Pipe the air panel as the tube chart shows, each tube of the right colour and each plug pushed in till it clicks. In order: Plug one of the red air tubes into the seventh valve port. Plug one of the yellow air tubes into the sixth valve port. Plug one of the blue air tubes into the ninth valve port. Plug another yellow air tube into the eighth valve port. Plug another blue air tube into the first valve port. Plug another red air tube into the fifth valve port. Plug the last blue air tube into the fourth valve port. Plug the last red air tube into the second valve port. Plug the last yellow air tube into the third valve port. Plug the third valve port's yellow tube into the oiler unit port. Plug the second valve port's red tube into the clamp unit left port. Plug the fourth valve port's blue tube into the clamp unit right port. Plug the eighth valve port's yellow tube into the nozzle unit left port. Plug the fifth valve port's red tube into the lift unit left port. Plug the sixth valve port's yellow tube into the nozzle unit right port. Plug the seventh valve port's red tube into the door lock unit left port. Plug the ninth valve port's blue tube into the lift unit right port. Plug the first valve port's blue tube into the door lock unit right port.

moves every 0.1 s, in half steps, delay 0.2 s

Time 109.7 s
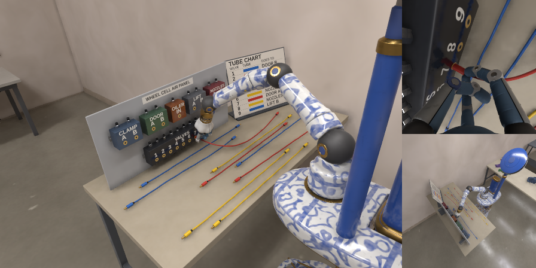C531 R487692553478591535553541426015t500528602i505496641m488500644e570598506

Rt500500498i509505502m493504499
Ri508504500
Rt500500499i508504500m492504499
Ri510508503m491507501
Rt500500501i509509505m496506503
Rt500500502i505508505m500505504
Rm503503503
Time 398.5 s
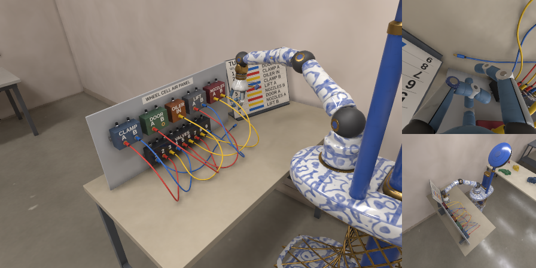C531 R540674599489599493420487442031t500528602i518510647m482510646e606601547

R484566507496532504500
R479574509496526504500
R479566509498516504500
R484548507500506502500
R492522504
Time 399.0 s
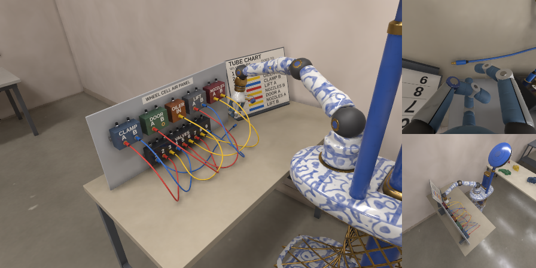C531 R536690601484599493408483464031t500528602i518510647m482510646e605608550

R496506500
hold
hold
hold
Ri505503500m495503500
hold
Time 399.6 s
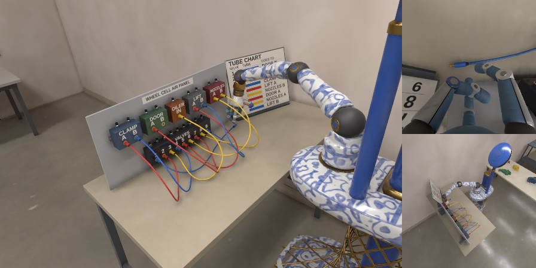C531 R535695602484598494408483465031t500528602i518510647m482510646e603613551

hold
hold
hold
hold
hold
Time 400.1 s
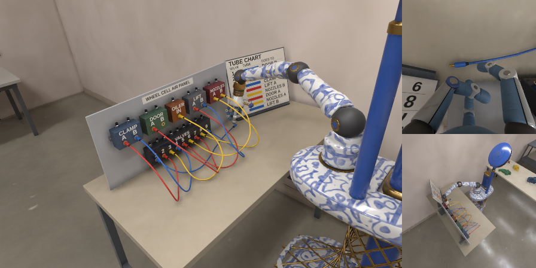C531 R535695602484598494408483465038t500528602i523513647m477513647e603613551

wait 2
R500518500500502500500
R498536498
R496540498
R498534498
R498528500
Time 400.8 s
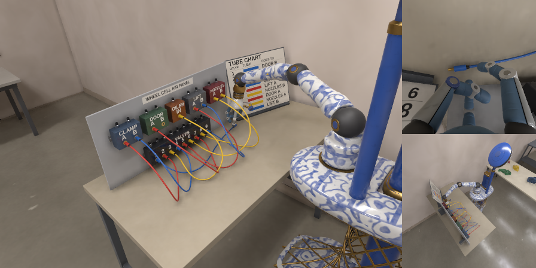C531 R534700601484598494408483466038t500528602i523513647m477513647e602616551

R498522500
R498512500
hold
hold
hold
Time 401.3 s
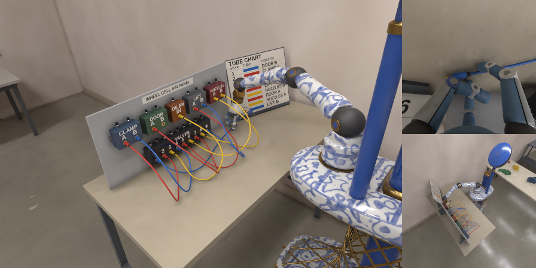C531 R534705601484598494408483466038t500528602i523513647m477513647e601619552

Ri492496501m508496501
Ri486492495m514492495
Ri484491493m515492494
Ri488493493m515491493
Rm512493494
Rm512493494
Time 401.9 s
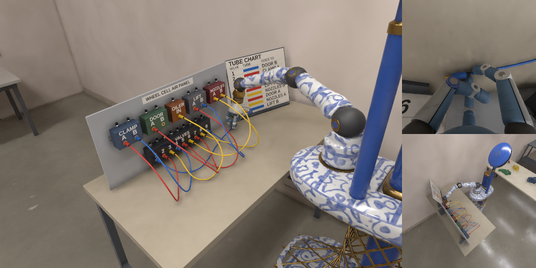C531 R534705601484598494408483466018t500528602i510506642m490506642e601619552

Ri496499498m513494492
Rt500500499m513494491
Rt500500498m514494490
hold
hold
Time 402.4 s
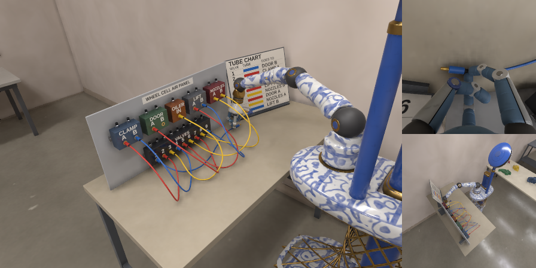C531 R534705601484598494408483466012t500528602i511502641m497501640e601619552

hold
Rt500500501
R500498498
R509490485t500500502
R520478467
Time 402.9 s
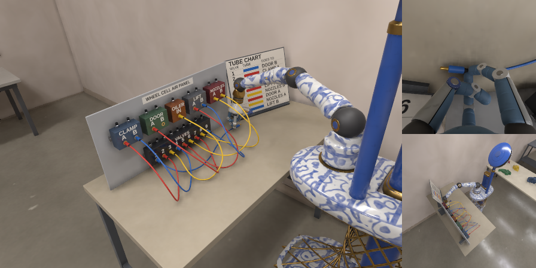C531 R534705601484598494408483466012t500528601i512501641m498500640e601619552

R535466448m513495490
R550464433498498500500t500500498
R564476426498496498500
R572490428498494498500m513495490
R570498426498492498500i493502498
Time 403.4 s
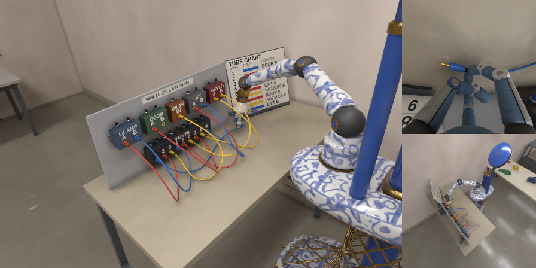C531 R542699589483598494408482465012t500528601i512501641m498499640e615600549

R565502420498492498500i491499496
R553502413498494500500t500500501i489497494
R540502405i488496493
R530500402498498498500t500500502i487496492m513496490e516456467
R524500398i487496492
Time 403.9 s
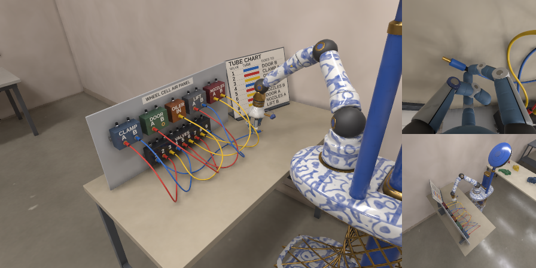C531 R559698567484598494410482460013t500528601i512499641m499498639e628585540

R522500399i487495492
R522500399t500500498i486495491
R522502401i486495491
R524502400498498498500i486495490
R530500424503494490500i486495490
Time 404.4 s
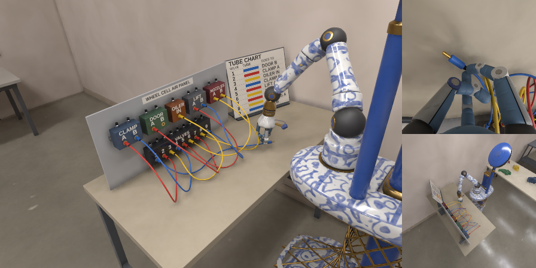C531 R566698540484599494410483460015t500528601i512496640m499495638e626572529

R538498458509490479500i486495490
R537506488509492477500t500500501i486495490
R534516504505494482500i486494490
R527524508503496490500t500500502
R518528507i486494490
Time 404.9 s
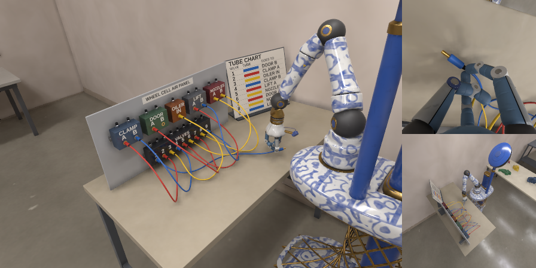C531 R575699527497600499411496454017t500528601i512494639m499493637e617566520

R510520503
Rt500500498i486494489
hold
hold
hold
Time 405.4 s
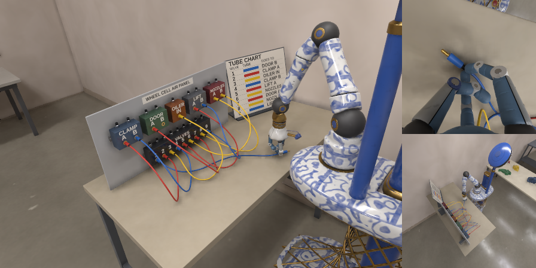C531 R578704528500600499412499453018t500528602i513493638m499492637e615568522

hold
Rt500500501
Ri495498498m508505500
Rt500500502i507504499m491514507
Ri507504499m491514507
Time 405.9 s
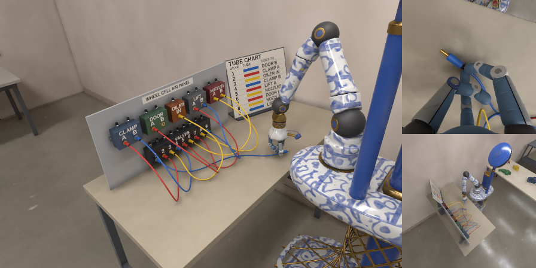C531 R578704528500600500412500453018t500528601i513492638m499492637e615568522

Ri507504499
Rt500500498i508511506m488508505
Ri501511506m490506504
Ri497509504
Ri496505504m496503501
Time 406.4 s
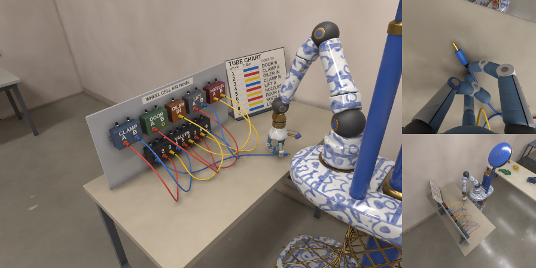C531 R578704528500600500412500453026t500528601i521501640m488507645e615568522

Ri498503503
Rt500500501i500502503
hold
Rt500500502i500501501
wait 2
R500482500502500498500
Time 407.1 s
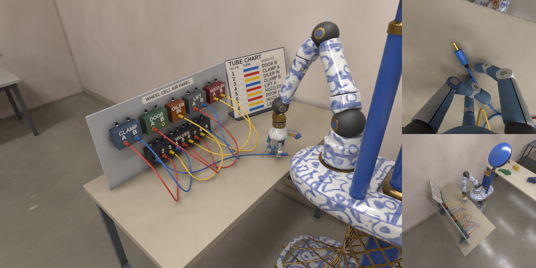C531 R578704528500600500412500453031t500528602i519510647m482511647e615568522

R498460500502502494500
R498464498503506486500e503488480
R494482496507510476500e470502494
R490494497510512469500
R488496495510514469500
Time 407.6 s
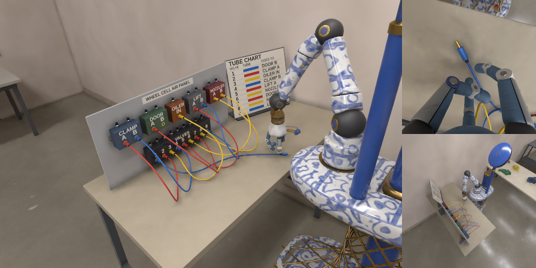C531 R578697528510599503410510457031t500528603i519510647m482511647e614565518

R490498495510514469500
R492498496510514467500
R492500496510514467500
R490500497510514469500e430528494
R490500497510512469500e418524475
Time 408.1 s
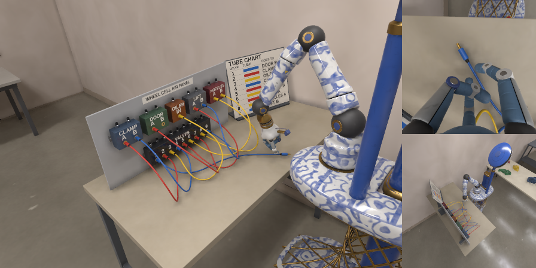C531 R577697527537593508412537470031t500528602i519510647m482511647e601570520

R490500495510512467500e416526467
R492500494510514469500e422530467
R494500496508512471500e432530470
R494500498507508478500e446528475
R494500498505506484500
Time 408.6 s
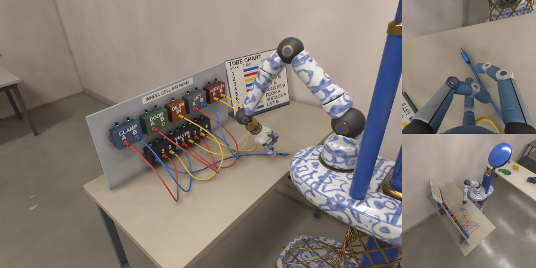C531 R575696527564576510425565486031t500528602i519510647m482511647e577579513

R498498498504504492500
hold
hold
hold
hold
R514514503e492504496
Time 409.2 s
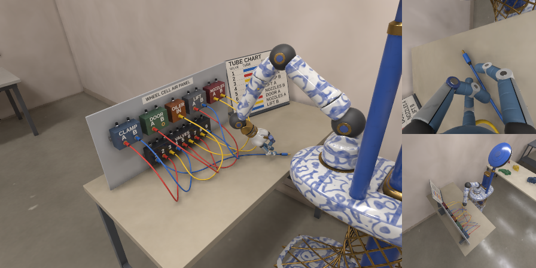C531 R574696526570571510430571490031t500528602i519510647m482511647e573582511

R528528506500502500500e490508497
R530528506e492510500
R526524504e494508502
R522520503e492506500
R516516503e494506500
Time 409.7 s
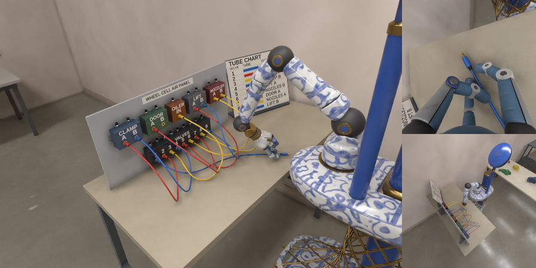C531 R580702528570570509430571491031t500528603i519510647m482511647e571584511

R510510501
Ri500505501m497504502
Ri502509503m496508503
Ri503512503m494512504
Ri489502501m509502501
Ri483496493m515496494
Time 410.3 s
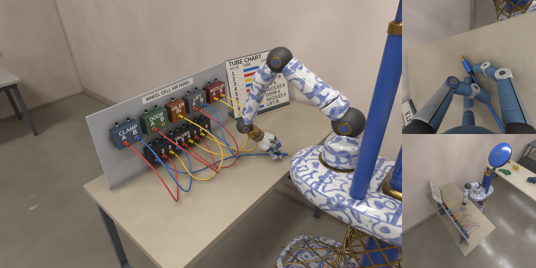C531 R582703528570571509430571491027t500528602i517507645m483507645e570584511

hold
Ri494499496m506500497
Ri492501497m507502499
hold
Rt500500498i492500497
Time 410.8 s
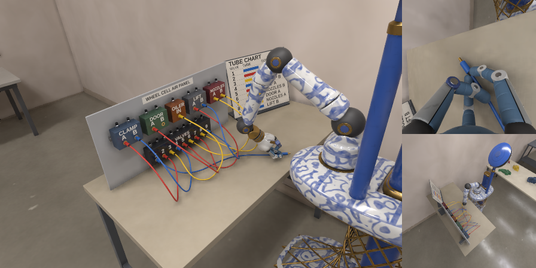C531 R583704528570571509430571491018t500528603i509505644m490505644e570585511

Rm506502499
Rm505502499
Rm504503499
Ri492499496
Rt500500501i492498497m503503500
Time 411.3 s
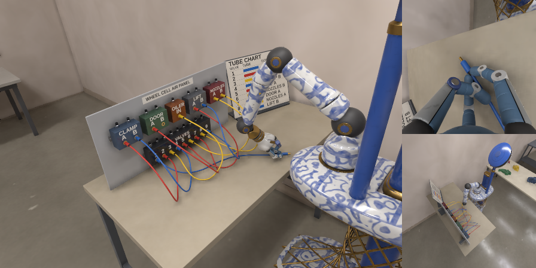C531 R583704528570571509430571491018t500528601i509505644m490505645e570584511

hold
Rt500500502i487495494m511496496
Rt500500501i484493489m516493489
Ri485494490
Rt500500498i485496490m515496490
Ri485499492m514499493
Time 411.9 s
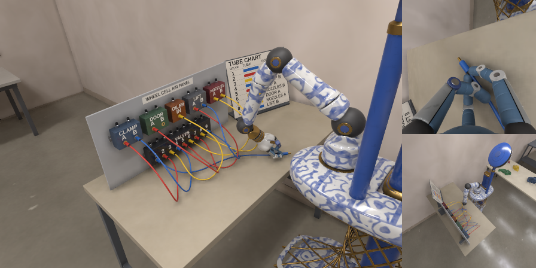C531 R583704528570571509430571491015t500528602i509502644m490502644e570584511

hold
hold
hold
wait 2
R494474498
R485448491500496500500
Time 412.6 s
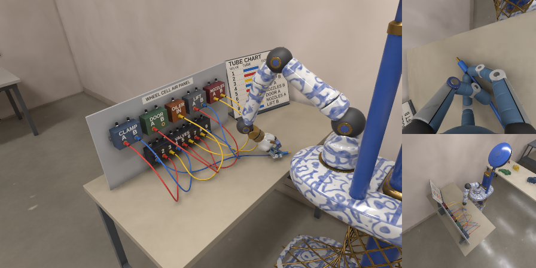C531 R583704528570571509430571491015t500528600i508501643m490501643e570585511

R466448468500484500500
R447462447500470498500
R436474434500464498500
R436480432500462500500
R438484434500462500500
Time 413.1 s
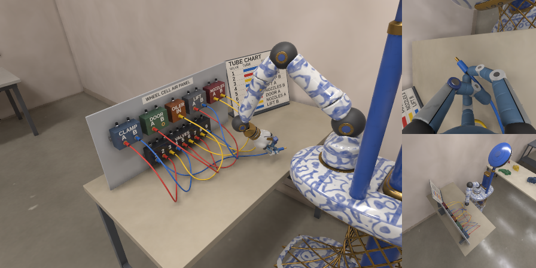C531 R572693518567571522433571478015t500528600i508501643m490501643e571577500

R438486436500462500500
R440486439498462500500
R444486441496462502500
R445486445496462502500
R447488449496464502500
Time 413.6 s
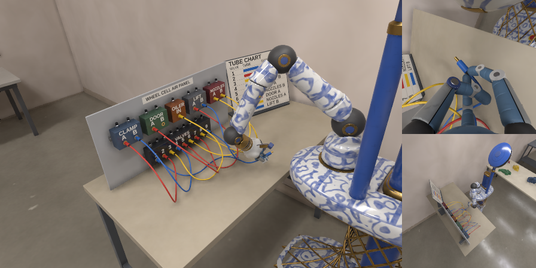C531 R556689503556571542444570457015t500528600i508501643m490501643e567577489

R449488455494464502500
R451488457492462504500
R451490459492462504500
R451490459492462504500
R454490461492462504500
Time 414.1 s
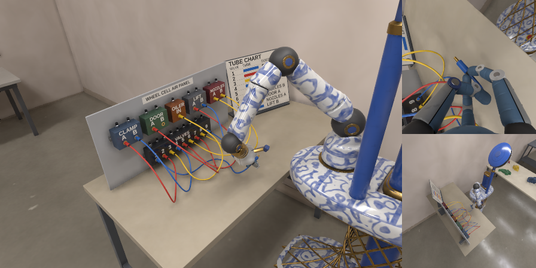C531 R540686489535575555463566434015t500528600i508501643m490501643e566576479

R454488461492462504500
R454488461492464504500e502498492
R452488463492462502500
R452484469494462502500
R452478475494462504500
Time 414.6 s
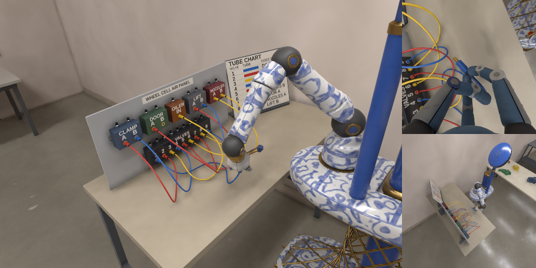C531 R528683479515580558484560422015t500528600i508501643m490501643e566575475

R453470483494462504500
R451462493494462502500
R450454501496462502500
R450448509496462502500
R449440517498462502500
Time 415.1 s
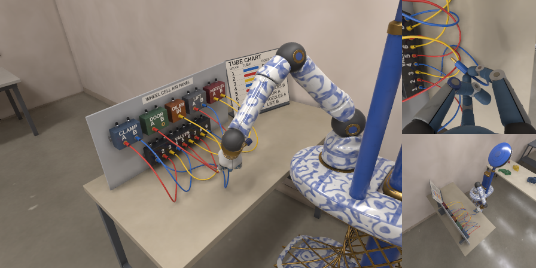C531 R512674475492583555515556418015t500528600i508501643m490501643e571571476

R449434525500462502500
R448428533500462502500
R448424537498462500500
R445426545500462500500
R437432550500466502500
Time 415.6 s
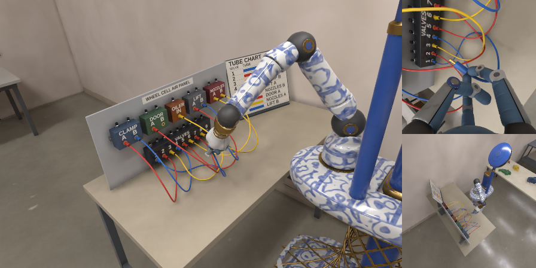C531 R498656481473584547542554427015t500528600i508501643m490501643e581564482

R429448558500472502500
R424464567500478502500
R422486573500486502500
R422500573
R424510573
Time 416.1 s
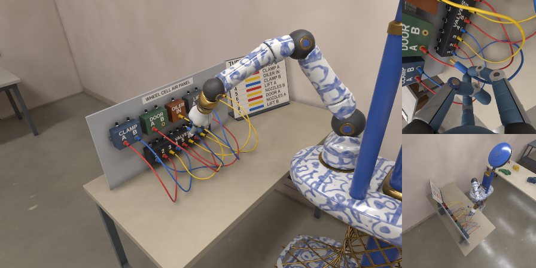C531 R478644498463584539558554439015t500528600i508501643m490501643e578568491

R430514566
R445512553
R464508536
R483504517
R494502504
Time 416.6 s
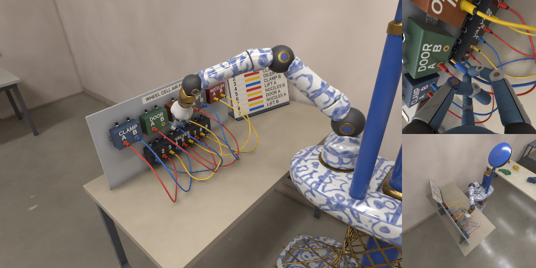C531 R462647513463584539558554439015t500528600i508501643m490501643e566580497

hold
hold
hold
R489512511492498492500
R477522519485498485500
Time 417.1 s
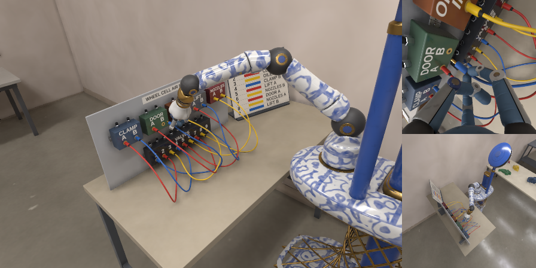C531 R461647514462584539558555440015t500528600i508501643m490501643e566581497

R473522526485498487500
R479512521492498492500
R489504513
hold
hold
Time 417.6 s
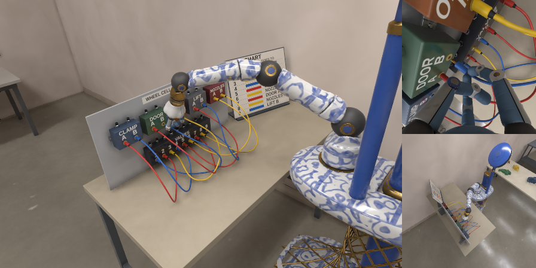C531 R456651518470590531564543436015t500528600i508501643m490501643e557593499

hold
hold
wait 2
R498498500496502498500
R496498502494504496500
R494500506
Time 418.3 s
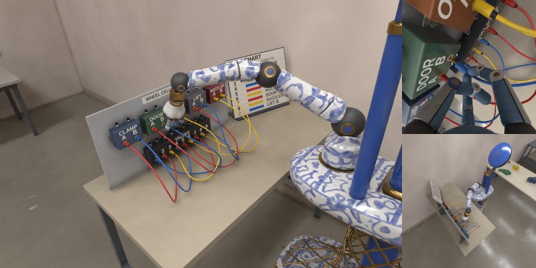C531 R456651519470590531564543436015t500528600i508501643m490501643e557594499

R494502508500500498500
R494500506
R494498506
R489496511
R485492517
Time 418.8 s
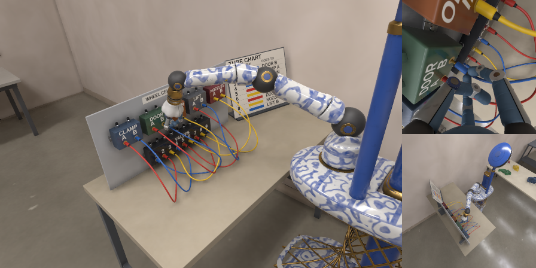C531 R455651520472592529564540434015t500528601i508502643m490501643e554598498

R479494521
R481496523
hold
R493504514i486489490
Rt500500501i486487490m513490492
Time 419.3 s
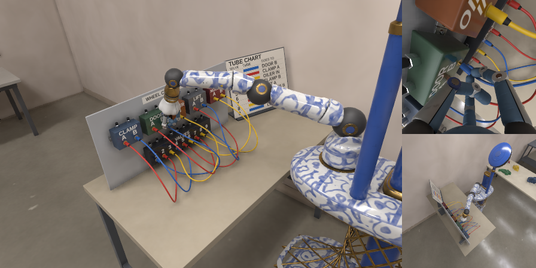C531 R452649522472592528564540434020t500528600i508511645m491509645e547611491

Ri486488490
Rt500500502
hold
Ri501500499m498501499
Rt500500498i507504499m493504499
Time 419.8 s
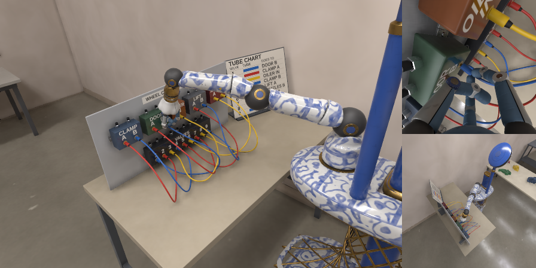C531 R452650523472592529564540434020t500528602i508510644m491509645e547611490

Ri508504499m492504499
R496502506500500502500i509502499m491501499
Ri507503500m490501499
Ri503500501m495500500
Rt500500501i500498503m500499503
